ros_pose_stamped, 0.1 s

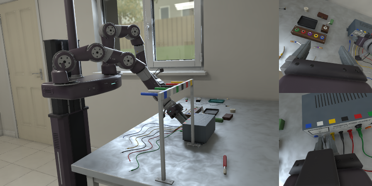R 545 184 837, 72 0 -69, 1 -100 1, 22. L 353 398 960, 79 8 -61, 13 -99 3, 94. Base. Camera 957 -1003 1243, -50 85 -18, 86 50 -6
right_pose: {position: {x: 0.5451, y: 0.1840, z: 0.8373}, orientation: {x: 0.919, y: 0.004, z: 0.393, w: 0.001}}
right_gripper: {position: 0.0217}
left_pose: {position: {x: 0.3535, y: 0.3976, z: 0.9602}, orientation: {x: -0.895, y: -0.066, z: -0.442, w: 0.014}}
left_gripper: {position: 0.0940}
base: {forward: 0.0000, left: 0.0000, turn_left: 0.000}

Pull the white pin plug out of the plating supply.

right_pose: {position: {x: 0.5467, y: 0.1829, z: 0.8357}, orientation: {x: 0.920, y: 0.004, z: 0.393, w: 0.001}}
right_gripper: {position: 0.0223}
left_pose: {position: {x: 0.3540, y: 0.3969, z: 0.9602}, orientation: {x: -0.895, y: -0.066, z: -0.442, w: 0.014}}
base: {forward: 0.0000, left: -0.0001, turn_left: -0.001}
